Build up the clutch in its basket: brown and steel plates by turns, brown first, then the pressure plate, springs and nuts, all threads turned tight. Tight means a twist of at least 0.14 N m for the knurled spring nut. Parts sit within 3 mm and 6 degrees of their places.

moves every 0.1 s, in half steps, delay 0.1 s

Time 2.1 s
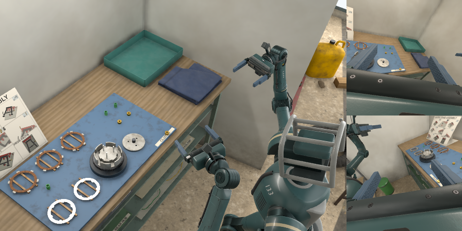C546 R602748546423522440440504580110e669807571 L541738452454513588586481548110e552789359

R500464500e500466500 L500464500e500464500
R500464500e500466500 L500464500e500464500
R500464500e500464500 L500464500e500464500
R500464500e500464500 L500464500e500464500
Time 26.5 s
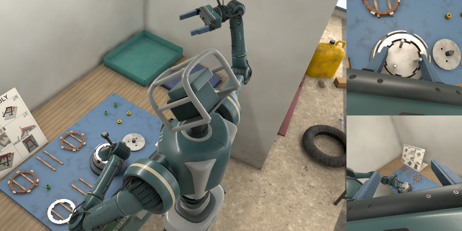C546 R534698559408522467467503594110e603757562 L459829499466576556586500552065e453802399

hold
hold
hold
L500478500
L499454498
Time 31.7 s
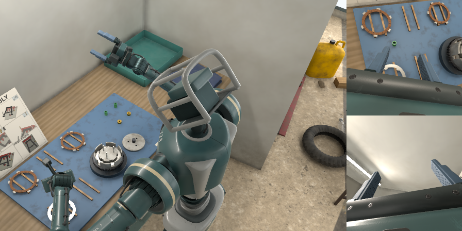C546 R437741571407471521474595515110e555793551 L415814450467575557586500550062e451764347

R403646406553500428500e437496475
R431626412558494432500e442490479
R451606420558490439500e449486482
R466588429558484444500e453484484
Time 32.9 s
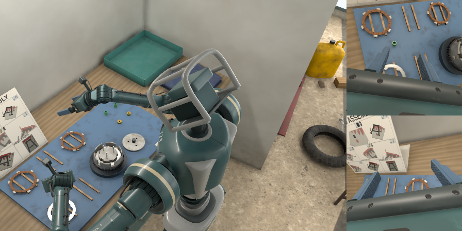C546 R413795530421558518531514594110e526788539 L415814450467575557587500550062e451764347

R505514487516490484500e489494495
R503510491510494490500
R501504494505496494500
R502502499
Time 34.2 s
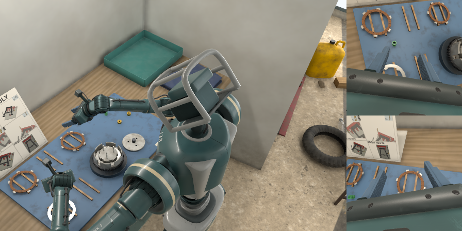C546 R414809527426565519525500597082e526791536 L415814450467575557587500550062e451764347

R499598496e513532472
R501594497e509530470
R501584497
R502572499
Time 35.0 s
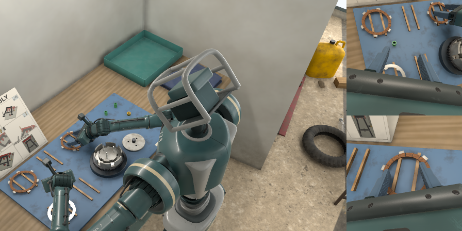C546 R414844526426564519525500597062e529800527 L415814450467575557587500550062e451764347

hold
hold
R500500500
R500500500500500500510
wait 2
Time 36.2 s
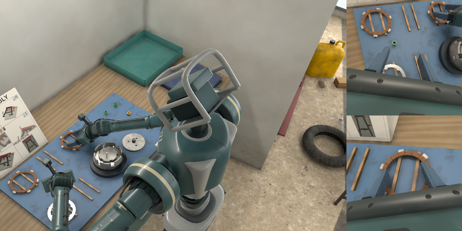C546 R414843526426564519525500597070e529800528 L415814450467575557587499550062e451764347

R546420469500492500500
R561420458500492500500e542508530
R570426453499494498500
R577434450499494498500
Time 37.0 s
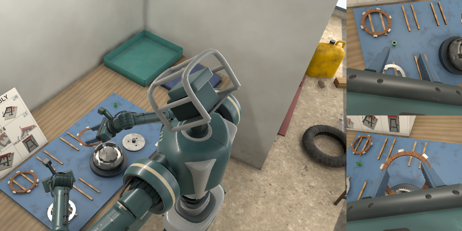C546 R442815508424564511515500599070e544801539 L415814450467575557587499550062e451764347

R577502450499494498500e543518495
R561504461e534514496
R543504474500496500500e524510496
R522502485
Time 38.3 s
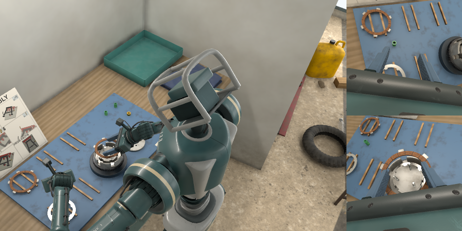C546 R460819498423564507510500600070e558807538 L415814450467575557587500550062e451764347

R500530500
R500524500
R500520500
R500514500
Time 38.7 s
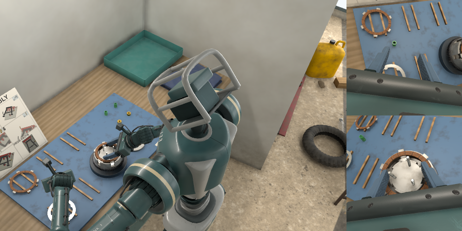C546 R460826498423564507510500600070e561808537 L415814450467575557587500550062e451764347

R500508500
hold
hold
hold
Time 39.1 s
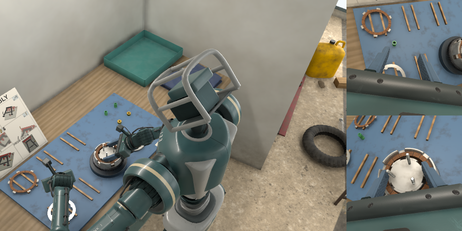C546 R460828497423564507509500600072e561808537 L415814450467575557587500550062e451764347

hold
R500500500500500500492
hold
R500500500
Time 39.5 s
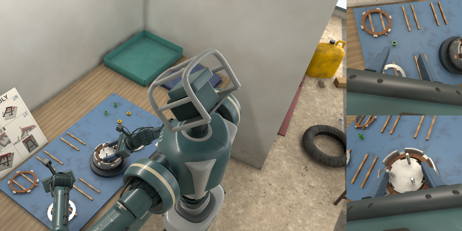C546 R460828497423564507509500600070e561808537 L415814450467575557587500550062e451764347

hold
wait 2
R500478500 L500500500498500501497
R500452500 L500500500498500501497
R499422498e471490507
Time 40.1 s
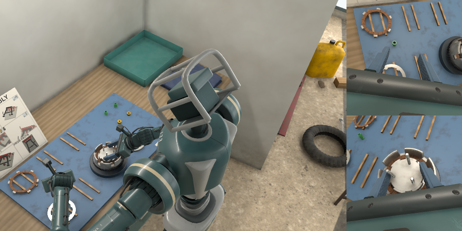C546 R460828497423564507509500600064e561808538 L415814450467575557587500550062e451764347

R501410504e465486509
R514424527501502497500
R527450554499502496500
R539480580498502494500
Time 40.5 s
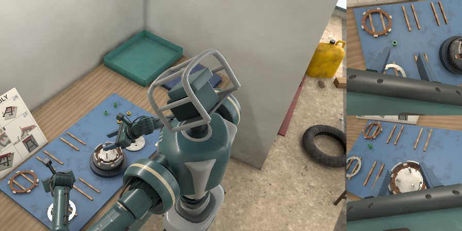C546 R461811500424564507510500600064e556804541 L415814450467576556587500550059e451764347

R546502592498504494500 L502502499
R549512597500504493500 L502512492500494500500
R549512597500504493500e589450541 L504524481502486499500
R548512600500504493500e588444534 L504538471502476499500
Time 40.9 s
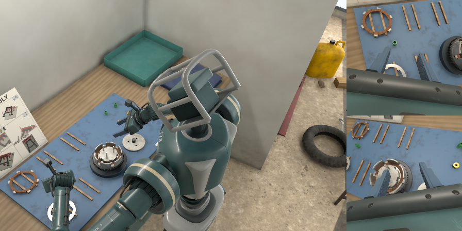C546 R469809515426567508512501599064e570795552 L415815450467576556586500550059e451764347

R549512597499504491500e583438530 L506548462500468500500
R549512597499504491500 L506554459500466500500
R549512597500506493500 L506554459500466500500
R545510588498504494500 L507548464500468500500
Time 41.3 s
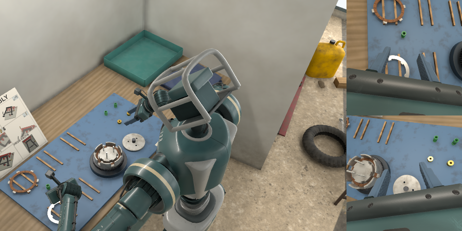C546 R481812538431572510515500599064e588782558 L416825442456575549574500568059e454765345

R538508578498504494500 L506542467500472500500
R530506562 L505532475500478500500
R522506543501502497500 L502524482500484500500
R513504523 L500512490
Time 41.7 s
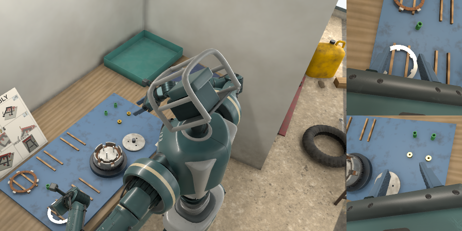C546 R489814554434575511517501599064e599769561 L418833436447575539559500581059e457769344

hold
hold
L500500500
L502502499
L504514499498500501500
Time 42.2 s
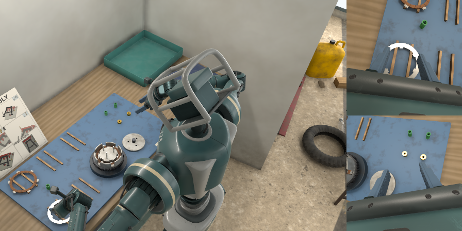C546 R491814557435575512518500598064e601767561 L418835434445575537556500583059e457770344

L506528498
L507538500
L506540498
L504536499
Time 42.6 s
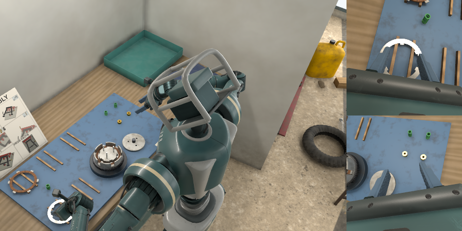C546 R491814557435575512518500598064e601767561 L419840434445575537556501583059e458773344

L502526499
L500514500
hold
hold
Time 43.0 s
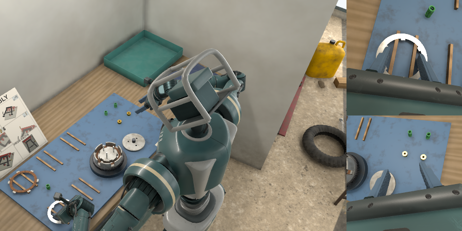C546 R491814557435575512518500598064e601767561 L419846434445575537556501583059e459777345

hold
L500500500500500500511
hold
hold
hold
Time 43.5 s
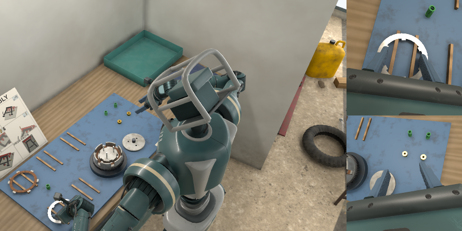C546 R491814557435575512518500598064e601767561 L419846434445575537556501583067e459777345

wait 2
L502478503500504500500
L506456508500510500500
L516444530500518500500
L533448555500522500500
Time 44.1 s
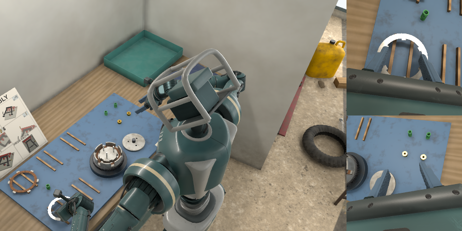C546 R491814557435575512518500598064e601767561 L420840435447575539560501580067e458774344

L544452576500524500500e489532527
L550456584500526500500e488546539
L552458588500526500500
L555460588500526500500
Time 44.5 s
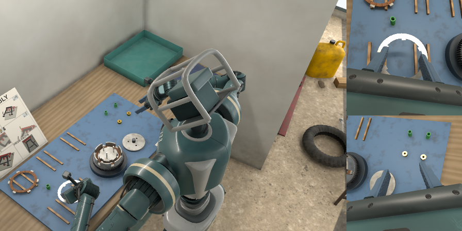C546 R491814557435575512518500598064e601768561 L430830451455575548573501568067e456778349

L555460588500526500500
L554460587502526499500
L554462587502528499500
L555466588502530499500
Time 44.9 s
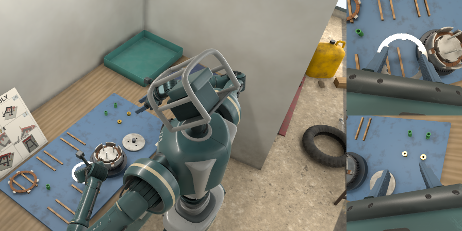C546 R491814557435575512518500598064e601767561 L441822469465575556585500553067e451788363

L555474588501526502500
L555482588500522500500e494534594
L549490580500518500500e501530587
L544496569500516500500e502520574
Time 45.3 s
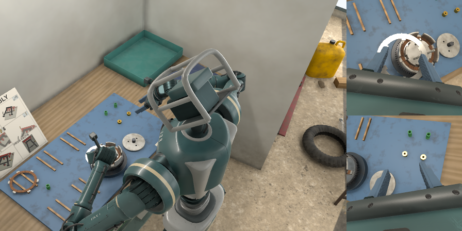C546 R491814557435575512518500598064e601767561 L453817488476575561593500537067e448794382

R500500500 L534502554500514500500e501512555
L523502538502510499500e502508535
L512502518502506499500
L505500504
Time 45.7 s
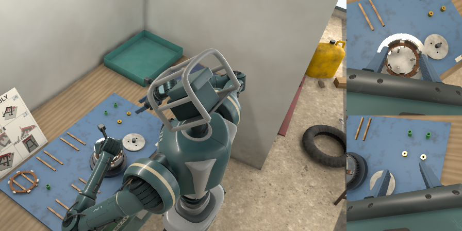C546 R491814557435575512518500598064e601767561 L459818498481575563596500529067e449797395

L500500500
hold
L500502500
L500510500501500502500
L500520500
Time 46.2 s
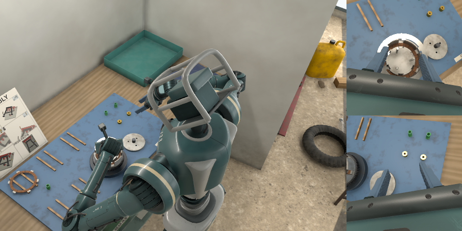C546 R491814557435575512518500598064e601767561 L460818499482575563596500528067e449797395

L500530500
L501536502
L501534502
L500528500
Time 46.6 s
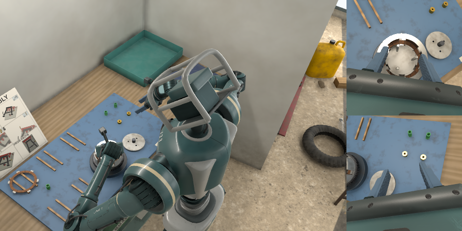C546 R491814557435575512518500598064e601767561 L460825499481575564596500528067e450799394

L500522500
L500516500
L500510500
hold
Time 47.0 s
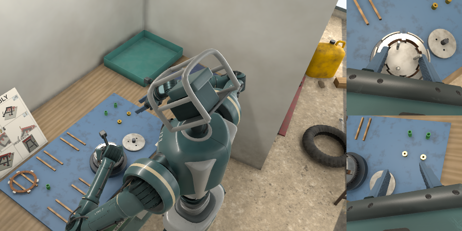C546 R491814557435575512518500598064e601767561 L460829499481575564596500528067e451800393

hold
hold
L500498500500498500495
hold
hold
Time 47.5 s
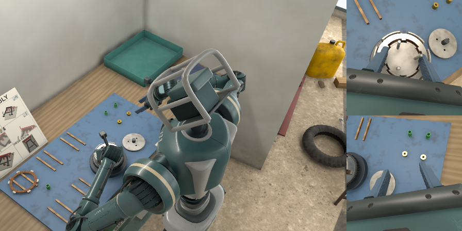C546 R491814557435575512518500598064e601767561 L460829499481575563596500529063e452800393

hold
hold
hold
L500478500
L500450500
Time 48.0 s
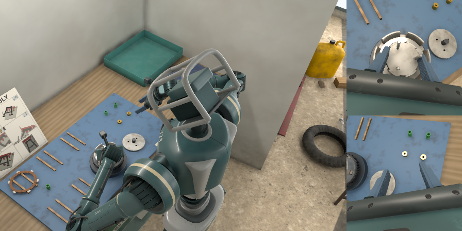C546 R491814557435575512518500598064e601767561 L460829499481575563596500529062e452800393

L500420500e479482519
L493410497e476476521
L465434488501496502500
L433474476503490501500
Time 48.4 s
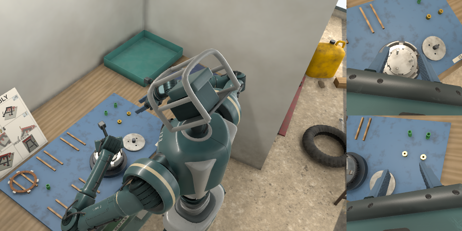C546 R491814557435575512518500598064e601767561 L459812498480574564596500529062e448797396

L408508468503486501500
L400526466504484502500
L396532464504482502500
L398534463504482502500
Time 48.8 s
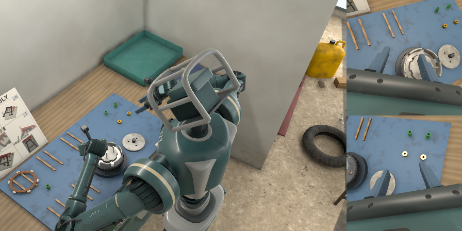C546 R491814557435575512518500598064e601767561 L442813493474573563593500537062e445792387

L395534463504482502500e505492458
L398534463504484502500e506494467
L398532463502484503500
L398530463502484503500
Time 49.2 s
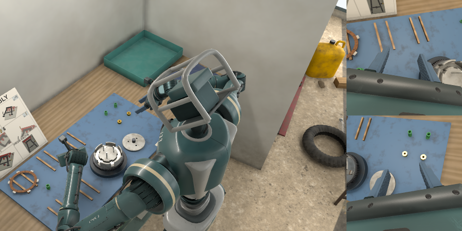C546 R491814557435575512518500598064e601768561 L418821484465571561587500550062e446790378

L398534463504482502500
L398532463504482502500
L398532463504484502500
L400530464504484502500
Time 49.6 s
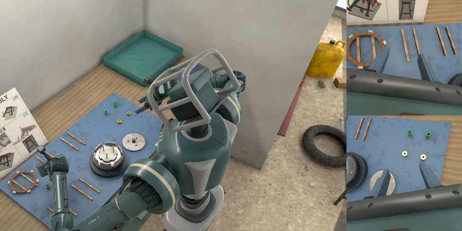C546 R491814557435575512518500598064e601767561 L396828476456569558580500560062e446788375

L407530466502484503500
L419526473502486503500
L435520476501490502500
L453516481501492502500
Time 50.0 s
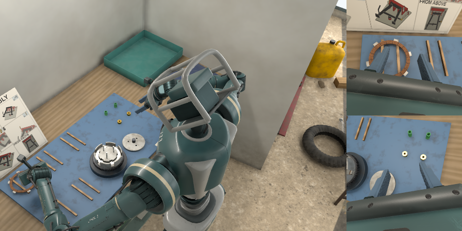C546 R491814557435575512518500598064e601767561 L377833470449567554573500568062e444787377

L474506491501494502500
L491502497
hold
hold
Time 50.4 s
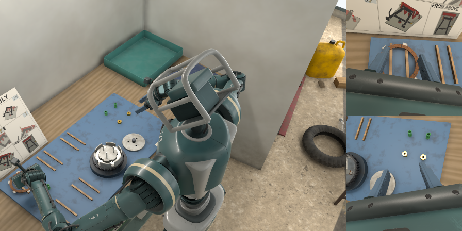C546 R491814557435575512518500598064e601767561 L372835468447566553571500571062e444787378

L501524494499502498500
L500546490497504499500e498498501
L502552492e497494502
L501540497e495494506
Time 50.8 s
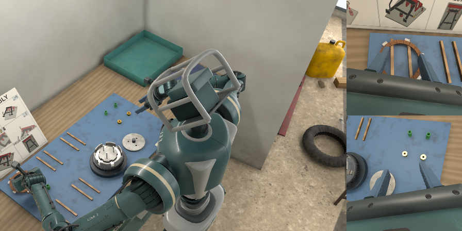C546 R491814557435575512518500598064e601768561 L372841467448567553572501569062e444787379

L502524499
hold
hold
hold
L500500500500500500511
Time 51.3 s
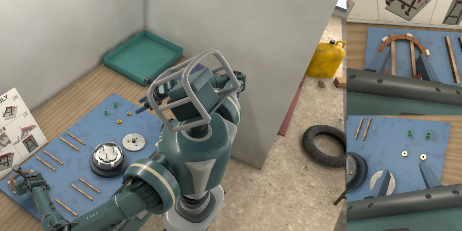C546 R491814557435575512518500598064e601768561 L372845466448567553572501569062e443787379

hold
hold
hold
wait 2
L503478501500502500500
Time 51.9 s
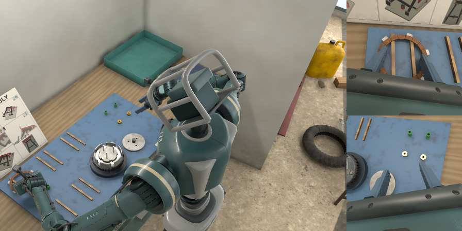C546 R491814557435575512518500598064e601767561 L372845466448567553572501569070e443787379

L511454505500504500500
L539444515500506500500
L571450527500506500500
L591458535502506499500
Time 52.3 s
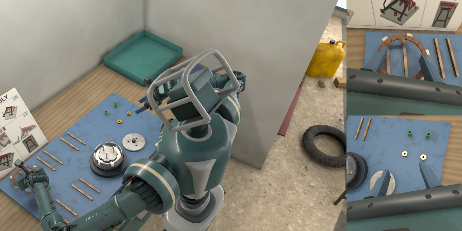C546 R491814557435575512518500598064e601767561 L378836468450567555574501567070e442784376

L598462538502506499500
L600466536500508500500
L600466536500508500500
L601466538500506500500
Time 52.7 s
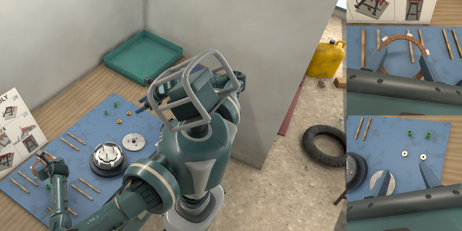C546 R491814557435575512518500598064e601768561 L398829476452567557577501563070e444785373

L602468540500506500500e511524517
L601468538502506499500e510526522
L601466538502508499500e507526529
L601470538500508500500
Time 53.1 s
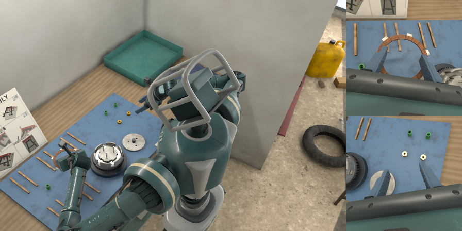C546 R491814557435575512518500598064e601767561 L420822484455566560580500560070e446789376

L602474540500508500500
L605482540500508500500
L601490538500506500500
L594496535500506500500
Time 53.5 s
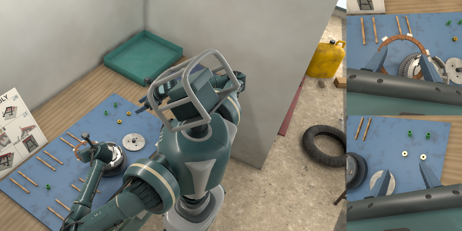C546 R491814557435575512518500598064e601768561 L442817492458566562583500555070e448795385

L583500530
L563504522500504500500
L546504517
L523502509502502499500
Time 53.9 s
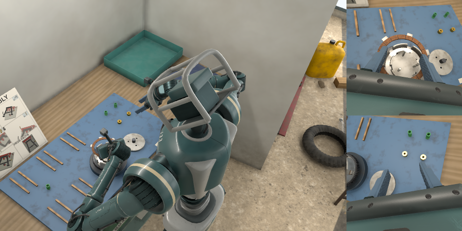C546 R491814557435575512518500598064e601768561 L456817497460566563585501553070e452801396

hold
L500500500
hold
hold
L500510500498500501500
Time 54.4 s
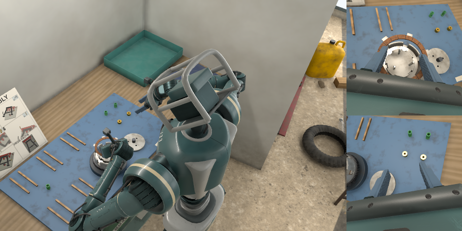C546 R491814557435575512518500598064e601768561 L459818498461566564585500553070e453802397

L501520502e511510498
L501532502498500501500e514512493
L500536500
L500536500
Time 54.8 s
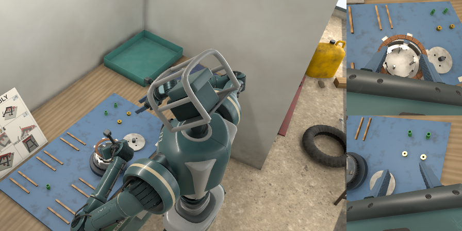C546 R491814557435575512518500598064e601768561 L459821499460567563585501553070e455804397

L500532500
L500524500
L500516500
L500508500
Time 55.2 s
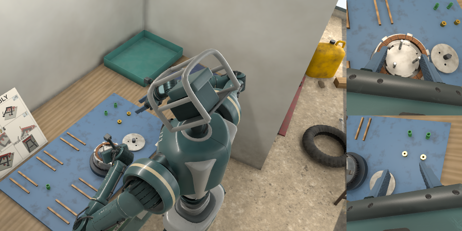C546 R491814557435575512518500598064e601767561 L459828498460566563585501553070e457805395

hold
L500500500
hold
L500500500500500500493
hold
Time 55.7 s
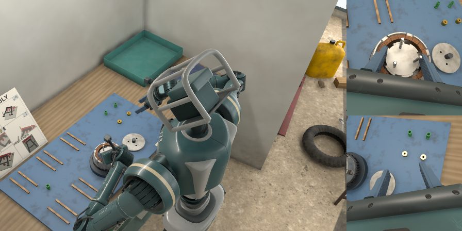C546 R491814557435575512518500598064e601767561 L459829498460567563585501553070e457805395

hold
hold
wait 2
L500476500
L500448500
